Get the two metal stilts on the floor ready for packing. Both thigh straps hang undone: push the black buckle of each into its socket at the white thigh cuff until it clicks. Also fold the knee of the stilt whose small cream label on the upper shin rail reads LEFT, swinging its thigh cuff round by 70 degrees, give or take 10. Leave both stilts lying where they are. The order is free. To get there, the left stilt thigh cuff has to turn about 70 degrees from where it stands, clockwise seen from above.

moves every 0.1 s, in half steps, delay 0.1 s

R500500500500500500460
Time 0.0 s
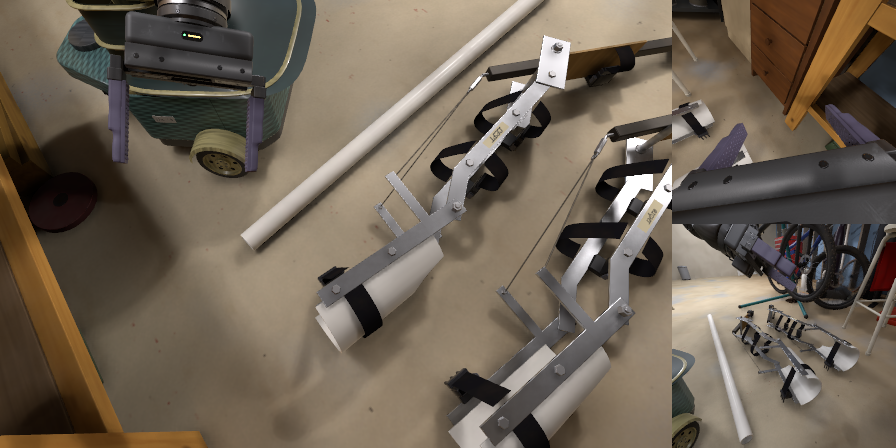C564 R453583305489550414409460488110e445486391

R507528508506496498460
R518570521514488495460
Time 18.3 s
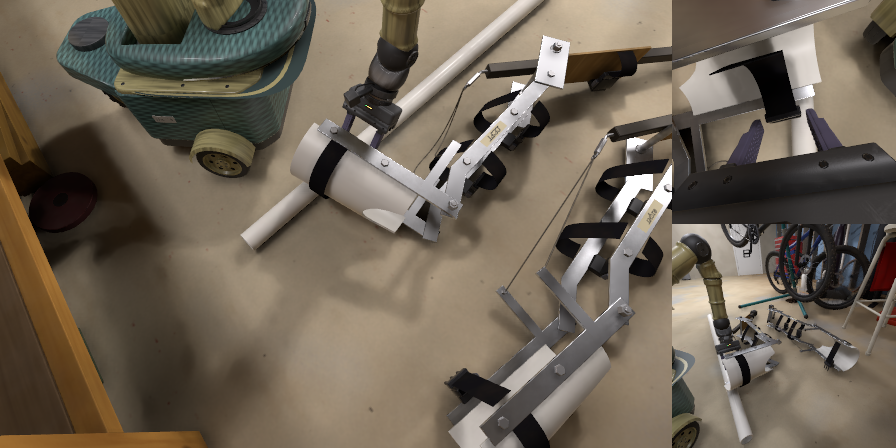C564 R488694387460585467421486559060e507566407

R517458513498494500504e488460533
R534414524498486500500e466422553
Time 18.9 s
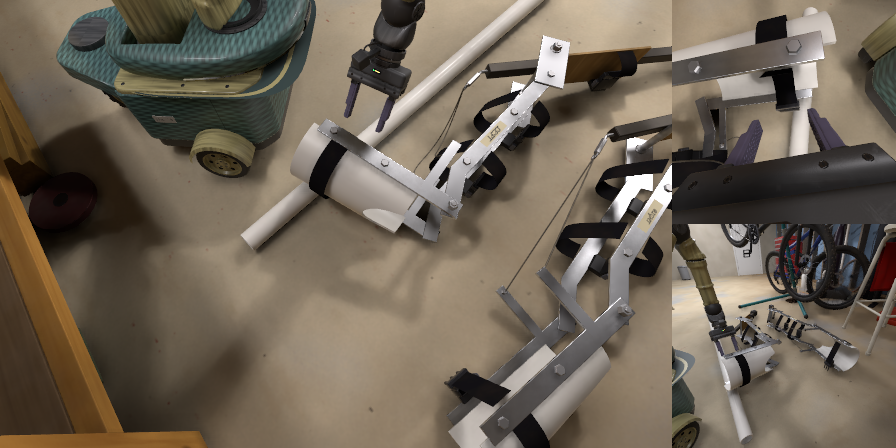C564 R494673391467585458412488546064e496547417

R526438438494466498500
R530466408494470498500
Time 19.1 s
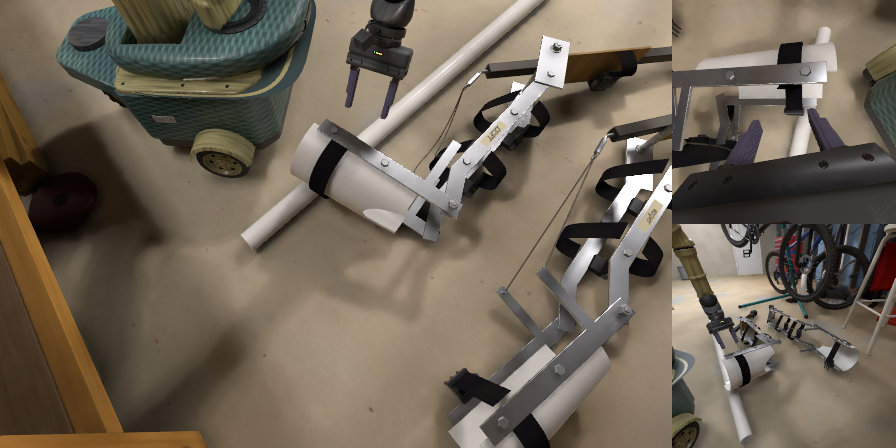C564 R496663388474584452406490533064e488539420

R531488394496474498500
R532500391496476496500
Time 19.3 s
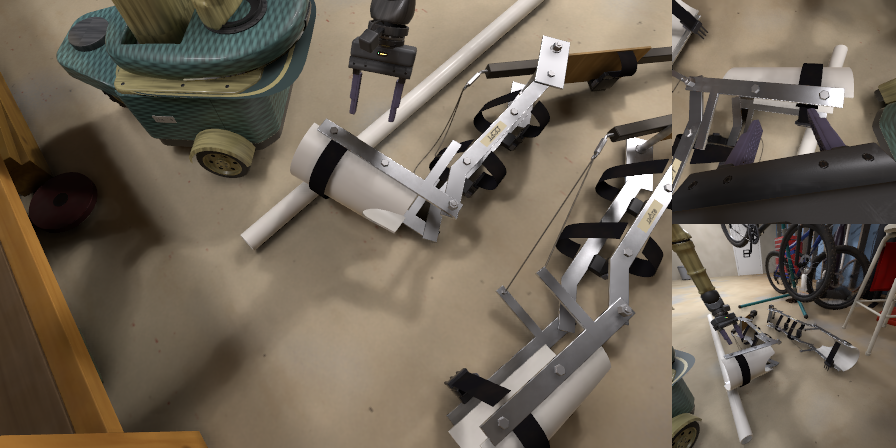C564 R499659378480583448403491522064e484537418

R532506389496476496500
R530506390494476498500
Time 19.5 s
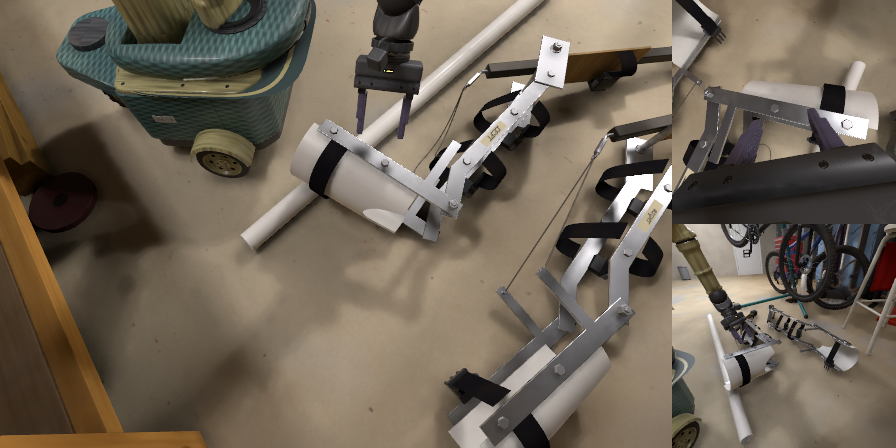C564 R503658366486582445401492514064e484539413

R530506390494476498500
R532508389496476496500
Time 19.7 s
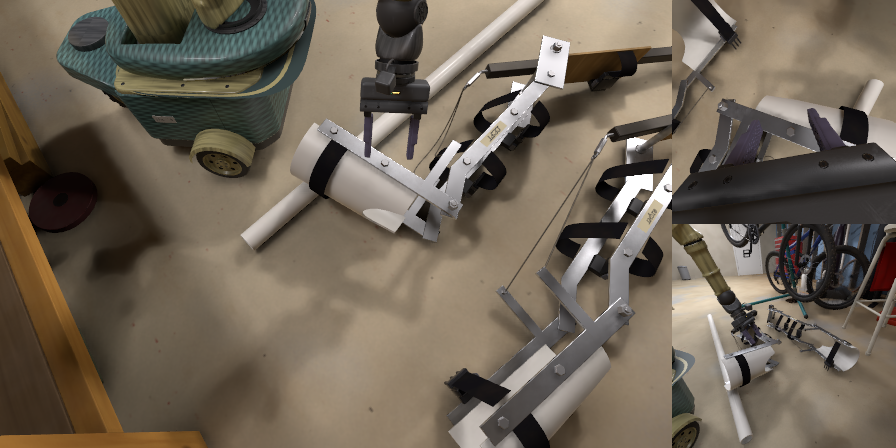C564 R506659354491581442400492505064e484541408

R532508389496478496500
R532506391496476496500
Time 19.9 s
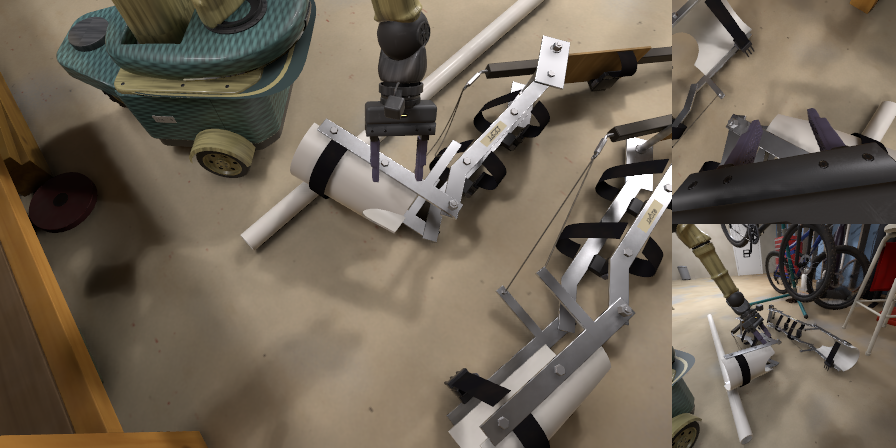C564 R509660342497580441400493496064e485544403

R532506391496476496500
R532506389496476496500
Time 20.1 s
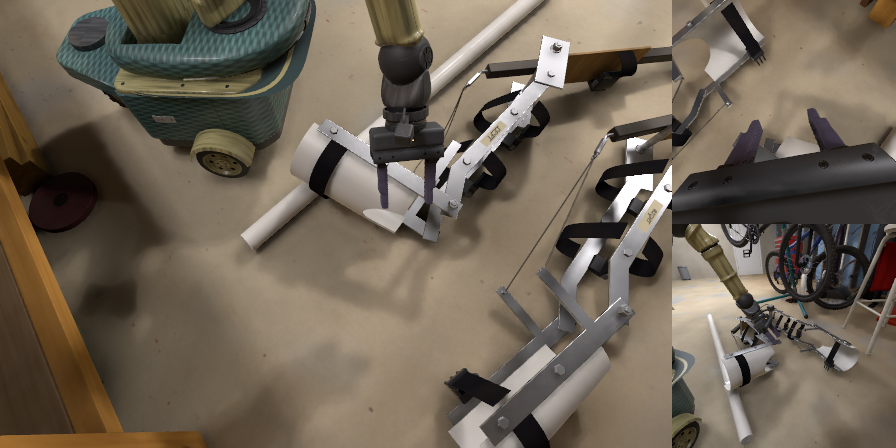C564 R512660330503579439401494487064e485547397

R532508389496476498500
R532506391496476498500
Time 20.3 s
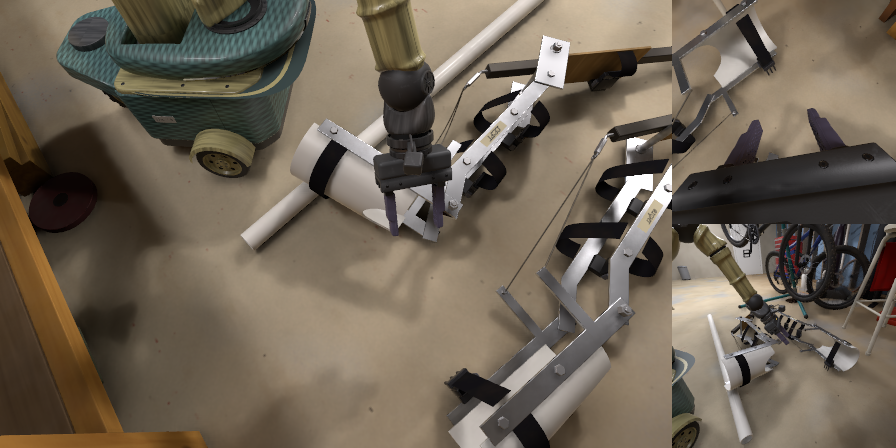C564 R516661318509578439403494479064e485551391

R531506402496478496500
R528506408496482496500
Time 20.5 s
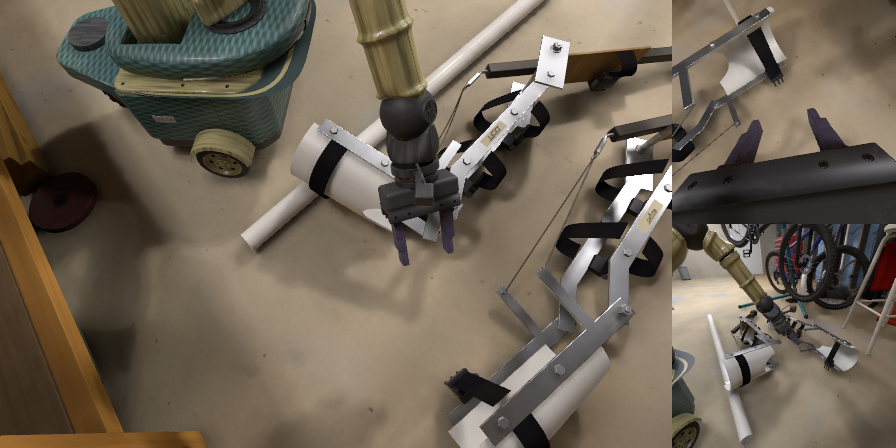C564 R519661307514578439405494470064e485556386

R530510408496480498500
R535518403496474498500
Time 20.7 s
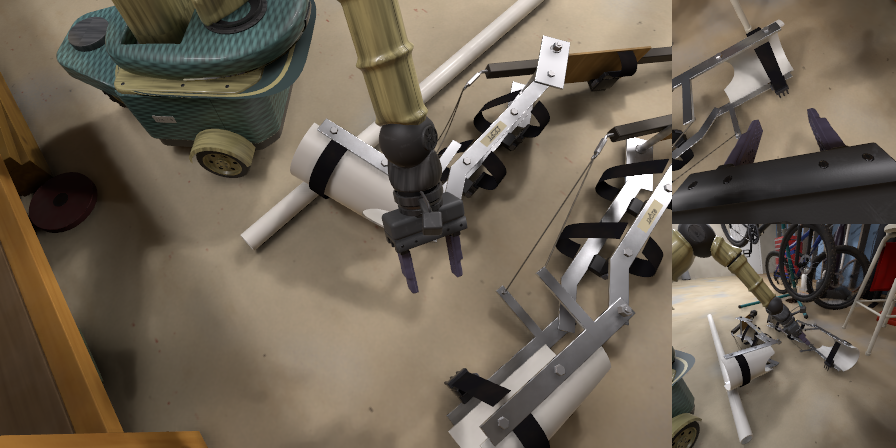C564 R521662296519576438407494464064e486562382

R530540408496476496500
R521568422496480496500
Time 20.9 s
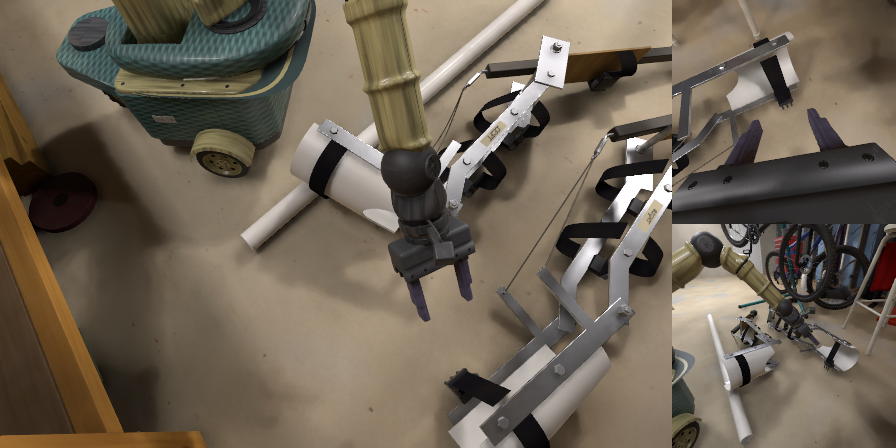C564 R525664286525576440411493455064e490570379

R516584449498484496500
R510588475498488498500
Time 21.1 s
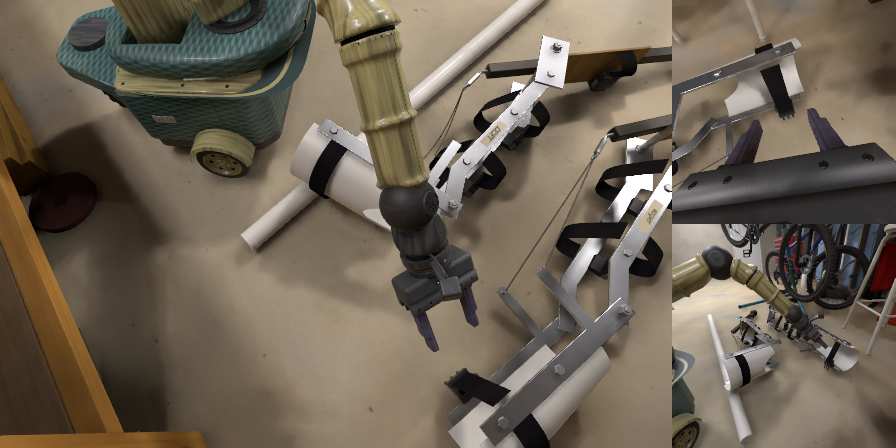C564 R527670278530574440415493448064e487579371

R505584490498492498500
R502580494500494498500
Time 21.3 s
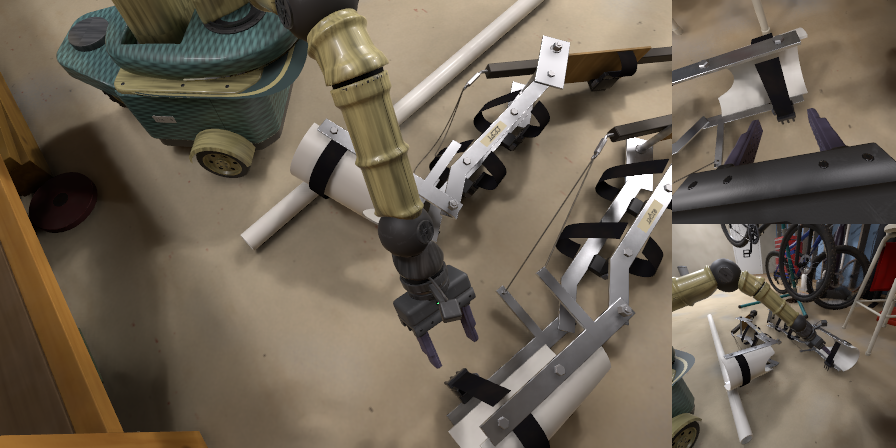C564 R528680275533574441417493444064e482587363

R502576494500492496500
R502556498
